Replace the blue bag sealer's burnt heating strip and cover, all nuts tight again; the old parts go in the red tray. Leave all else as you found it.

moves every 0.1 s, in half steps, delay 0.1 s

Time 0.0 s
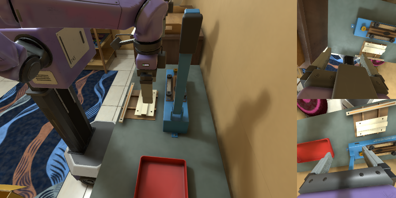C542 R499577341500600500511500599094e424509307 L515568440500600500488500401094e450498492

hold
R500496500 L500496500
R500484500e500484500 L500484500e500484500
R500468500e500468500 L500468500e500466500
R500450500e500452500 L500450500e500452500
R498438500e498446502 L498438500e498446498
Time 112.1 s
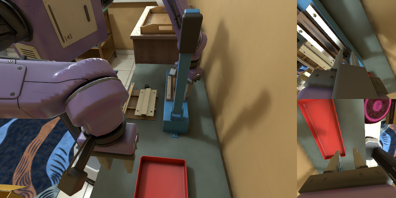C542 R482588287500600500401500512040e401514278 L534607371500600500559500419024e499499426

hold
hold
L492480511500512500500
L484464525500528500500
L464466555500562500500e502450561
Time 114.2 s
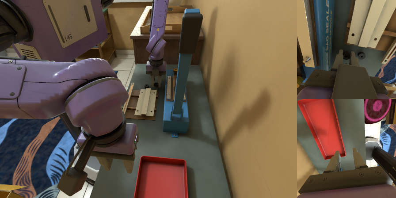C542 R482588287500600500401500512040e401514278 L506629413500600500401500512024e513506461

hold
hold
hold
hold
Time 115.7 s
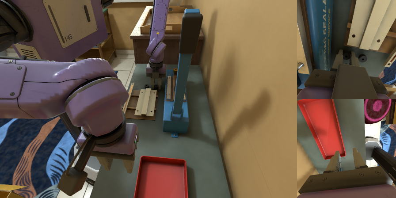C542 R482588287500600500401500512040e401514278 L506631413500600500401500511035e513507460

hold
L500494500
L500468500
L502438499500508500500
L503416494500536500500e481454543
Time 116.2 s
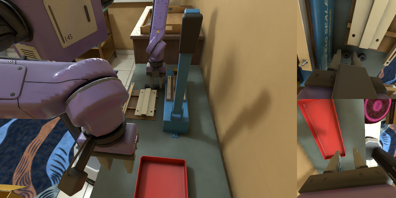C542 R482588287500600500401500512040e401514278 L507626413500600500401500513035e512503462

L505408488500570500500e481464556
L510412481500600500500e485478554
L514418476500618500500e490490547
L518430467500626500500e497504531
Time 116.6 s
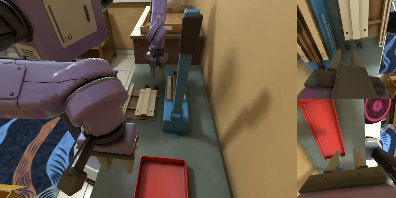C542 R482588287500600500401500512040e401514278 L508611410500600499420501560035e509498471

L522442458502628499500e504516516
L530460447502628499500e513528495
L535474439500628500500e518536479
L540488429500628500500e522542465
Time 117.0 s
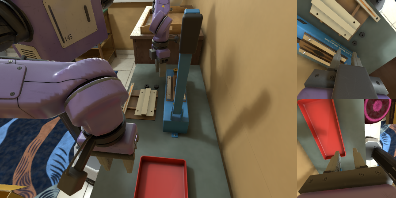C542 R482588287500600500401500512040e401514278 L513602401500600500486500599035e511502472

L543496425500628500500e523548455
L543498421500628500500e522552449
L543500421500628500500e518554451
L541502422497628499500
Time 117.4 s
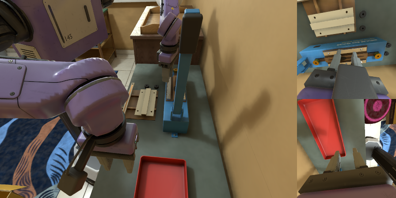C542 R482588287500600500401500512040e401514278 L520601387500600501560500580035e514511463

L538502421497622499500
L528504420495596498500
L518508418493566499500
L506512416490536499500
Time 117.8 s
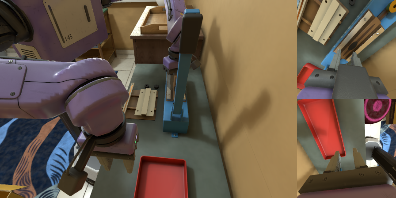C542 R482588287500600500401500512040e401514278 L525602373499600499595501531035e515519453

L499516416487516498500e495538443
L494520421486504499500e494536448
L494526432488500500500
L497530454
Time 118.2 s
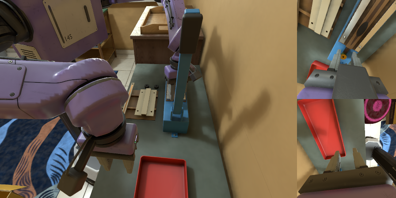C542 R482588287500600500401500512040e401514278 L525605360499600492597503524035e514525443

L498534476
L499526494497498499500
L499512498
hold
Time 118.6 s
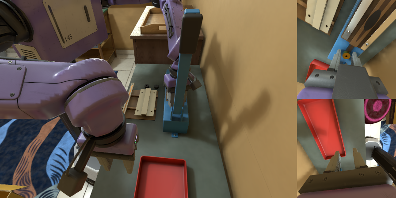C542 R482588287500600500401500512040e401514278 L524610357499600490597504524035e513528440

L500500500
hold
L500500500500500500465
hold
hold
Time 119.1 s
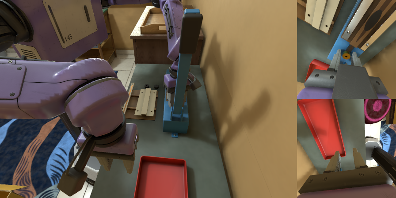C542 R482588287500600500401500512040e401514278 L524610357499600490597503524024e513528440

L500500500
L500500500500490500500
L500500500500452504500
L500500500500410509500e497482490
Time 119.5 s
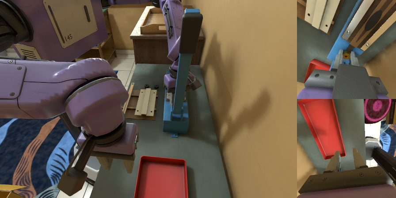C542 R482588287500600500401500512040e401514278 L524610357500600490595503532023e513527440

L500500500501380513500
L500500500500372516500
L500500500497370515500e494472490
L500500500497370515500
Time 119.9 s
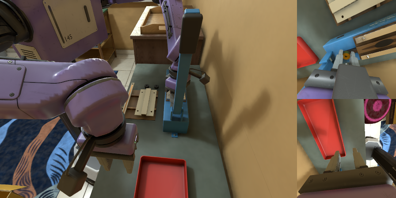C542 R482588287500600500401500512040e401514278 L524610356500600492547508588024e512521437

L500500500498368513500e493476492
L500498500498370513500
L500498500498370513500
L500498500498370513500
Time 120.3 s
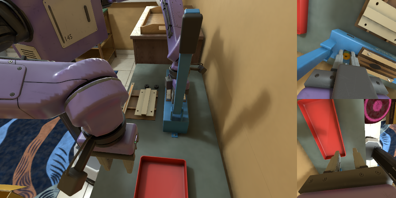C542 R482588287500600500401500512040e401514278 L524610356499600491470509595024e510517435

L501498502501370513500
L501498502501370513500e483470478
L501498502502370512500
L501498502501370511500
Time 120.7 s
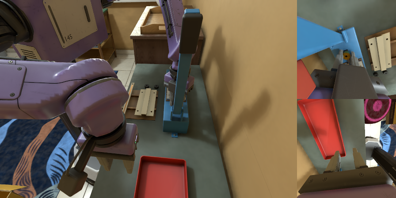C542 R482588287500600500401500512040e401514278 L524610356498599490410503544023e507511431

L501498502502368512500e476470474
L501498502502370512500
L500498500501370513500
L500498500501370513500
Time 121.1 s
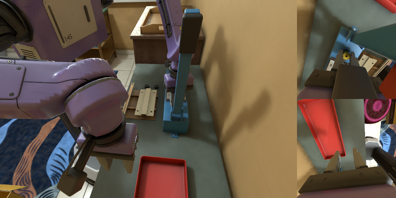C542 R482588287500600500401500512040e401514278 L524610356500600490406497467023e502505425

L500498500500370516500
L500498500498370517500e476484477
L500498500497370515500
L500498500497368515500
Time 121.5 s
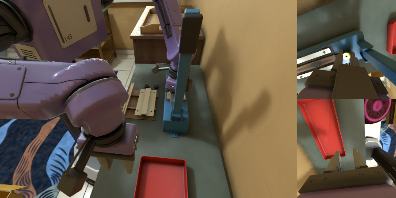C542 R482588287500600500401500512040e401514278 L524610357500600492458492410024e496502420

L500498500496368514500e486492487
L500498500498370513500e494494497
L500498500498370513500e502498503
L500498500498380513500e503498505
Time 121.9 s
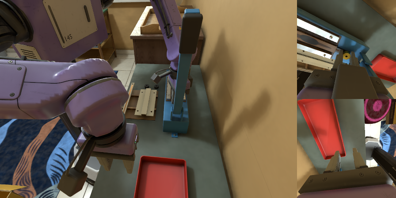C542 R482588287500600500401500512040e401514278 L524610357499600492536492407024e493501417

L500498500498418508500
hold
hold
hold
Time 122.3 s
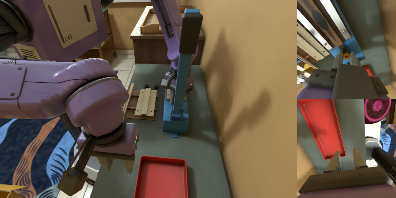C542 R482588287500600500401500512040e401514278 L524610357498600491567494426023e494501417

hold
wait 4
L500498500497544495510
L500498500497588490508
L500498500498620488500e532512532
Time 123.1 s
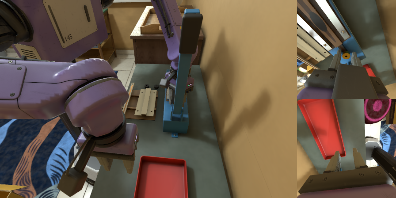C542 R482588287500600500401500512040e401514278 L524610356499600490549492413031e495501419

L500500500498628488500
L500500500498630488500
L501500502499630487500
L500500500499630487500e530526533
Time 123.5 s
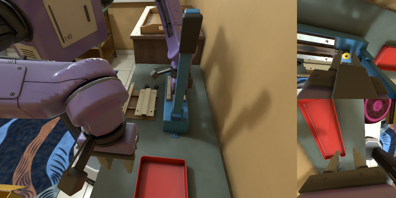C542 R482588287500600500401500512040e401514278 L524610356499600490472490404031e501504425

L500500500499630487500
L500500500498628488500
L501500502498628488500
L498500501499630487500e523530528
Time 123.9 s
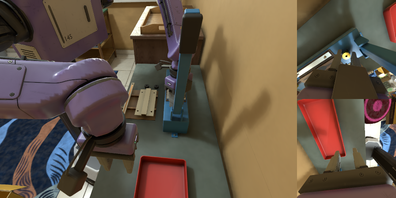C542 R482588287500600500401500512040e401514278 L524610356499599490412494453031e506509430

L500500500499630487500
L500500500499630487500
L500500500499630487500
L500500500499630487500e515532523
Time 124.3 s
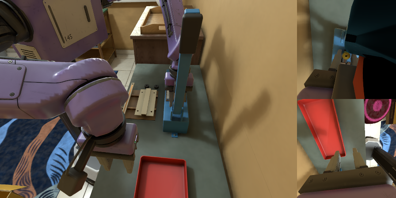C542 R482588287500600500401500512040e401514278 L524610356499600490405502530031e509515434

L500500500499630487500
L501500502498630488500
L500500500498630488500e513536518
L500500500499630487500
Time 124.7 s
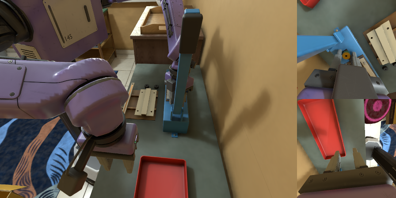C542 R482588287500600500401500512040e401514278 L524609356499599490456508589031e512521437

L500500500499630487500
L500500500499630487500e507532512
L500500500498630488500
L498500501498630488500
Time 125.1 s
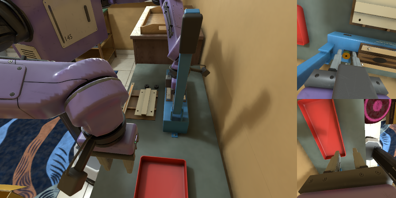C542 R482588287500600500401500512040e401514278 L524610356499600490533509594031e513526440

L500500500498630488500e505530513
L500500500499630487500
L500500500500616488488
L500500500500542496500e500508504
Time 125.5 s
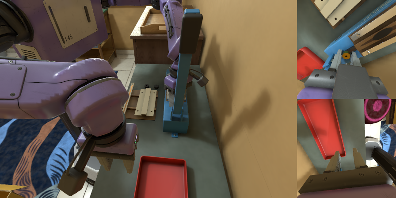C542 R482588287500600500401500512040e401514278 L524610356499600490590505543024e514531441

L500500500500458504500
L500500500500396509500e499486494
L500500500501374513494
L500500500499370514500
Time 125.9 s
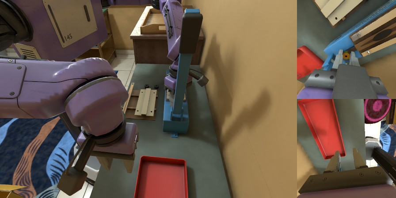C542 R482588287500600500401500512040e401514278 L524610356500600491565507576024e513529440

L500500500499370514500
L500500500499370514500e495470491
L500500500499370514500
L500498500501368513500e494476490
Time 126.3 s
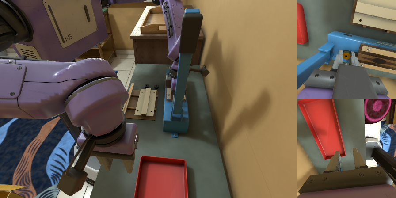C542 R482588287500600500401500512040e401514278 L524610356499600490491509599024e512523438

L500498500500368512500
L500498500501370511500
L500498500500370512500e490470483
L500498500501370513500
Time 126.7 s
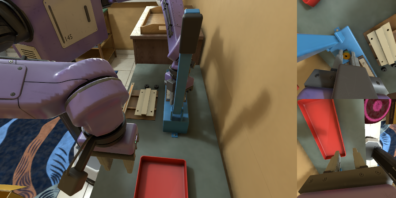C542 R482588287500600500401500512040e401514278 L524610356499600490422505563024e511518436

L500498500501370513500
L500498500501370513500
L500498500502370512500e482470476
L500498500501370513500
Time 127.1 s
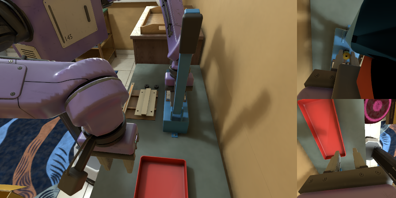C542 R482588287500600500401500512040e401514278 L524610356499600490401498488024e508512432

L500498500501370513500
L500498500499370514500
L500498500499370514500
L500498500499368514500e477478476
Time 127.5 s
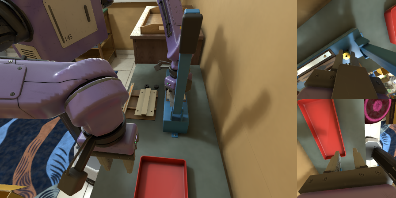C542 R482588287500600500401500512040e401514278 L524610356500600491439492421024e503506427

L500498500499370514500
L500498500499370514500
L500498500498370513500
L500498500500370512500
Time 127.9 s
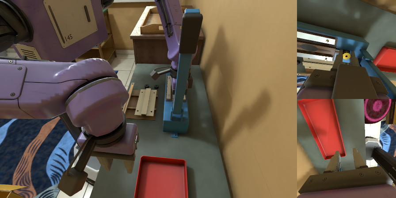C542 R482588287500600500401500512040e401514278 L524610357499600490515491402024e498503422

L500498500501378511500e471484473
L500498500500414509500
L500498500500456504500
hold
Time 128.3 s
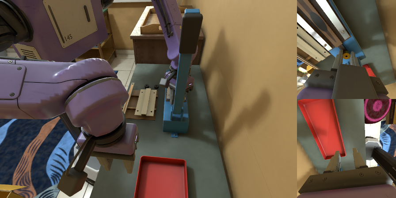C542 R482588287500600500401500512040e401514278 L524610357498600490566494426024e494501419

hold
L500498500499500498500
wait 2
L500498500499544494510
L500498500499588489508
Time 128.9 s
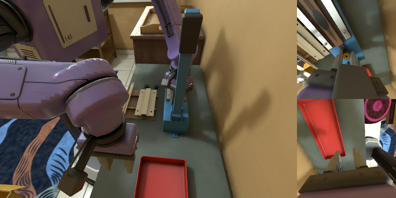C542 R482588287500600500401500512040e401514278 L524610357498600491567494426024e495501419

L500498500498622488500
L500502500498630488500
L501502502498630488500e535522533
L501500502499630487500
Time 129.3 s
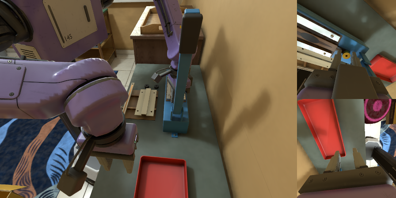C542 R482588287500600500401500512040e401514278 L524609356499600490502490400032e500504423

L501500502499630487500
L500500500499630487500e529530532
L500500500498630488500
L500500500498628488500
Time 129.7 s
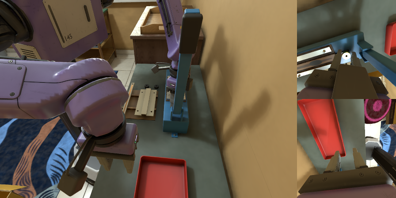C542 R482588287500600500401500512040e401514278 L524609356499600490429492430032e505508429

L500500500499630487500
L500500500499630487500e521534525
L500500500499630487500
L500500500499630487500
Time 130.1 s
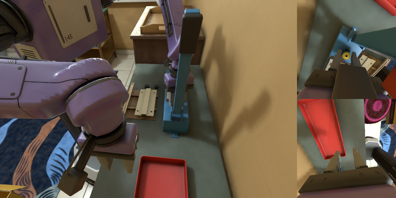C542 R482588287500600500401500512040e401514278 L524609356499600490400499501032e509514433

L500500500499630487500e515534519
L500500500498630488500
L498500501498630488500
L501500502498630488500e513536518
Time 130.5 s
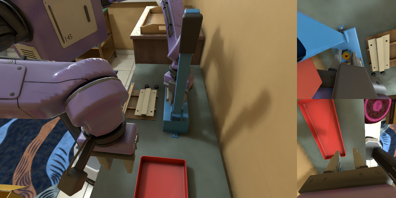C542 R482588287500600500401500512040e401514278 L524609356499600490431506572032e511520437

L498500501499630487500
L500500500499628487500
L500500500499630487500e506530510
L500500500499630487500
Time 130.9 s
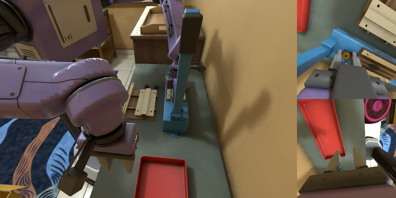C542 R482588287500600500401500512040e401514278 L524609356499600490504510599032e513525439

L500500500498630488500e506534515
L500500500498630488500
L500502500498630488500
L500500500499616489487e501522506
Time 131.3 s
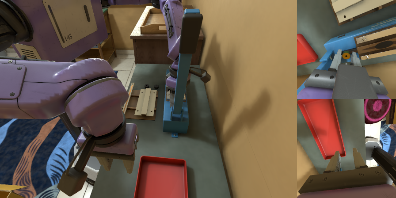C542 R482588287500600500401500512040e401514278 L524609356499599490574508566032e514530441

L500500500500542496500
L500500500500458504500e500496500
L500500500500396509500
L500500500501374513494e498476492
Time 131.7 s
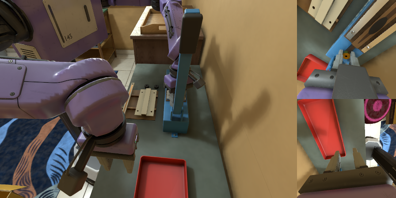C542 R482588287500600500401500512040e401514278 L524609356499600490584506554024e514530441

L500500500501370513500
L500498500501370513500e496474493
L500498500501370513500
L500498500499370514500
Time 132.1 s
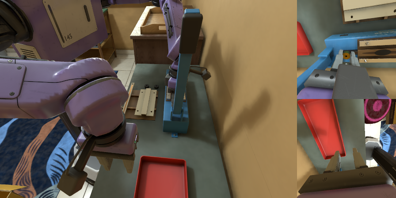C542 R482588287500600500401500512040e401514278 L524609356500600491521509597024e513525439

L500498500499368514500e494472490
L500498500500368512500
L500498500500370512500
L500498500500370512500e489466485
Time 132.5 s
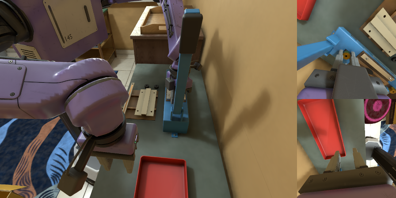C542 R482588287500600500401500512040e401514278 L524609356499600491444507582024e511519437

L500498500501370513500
L500498500501370513500
L500498500501370513500e485470477
L500498500502370512500
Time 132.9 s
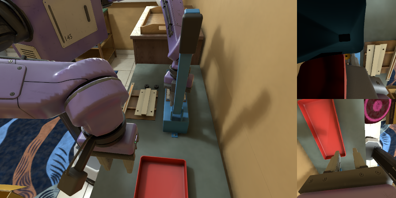C542 R482588287500600500401500512040e401514278 L524609356499599490402501518024e509513433

L500498500502370512500e481472479
L500498500501370513500
L500498500499370514500
L500498500499368514500
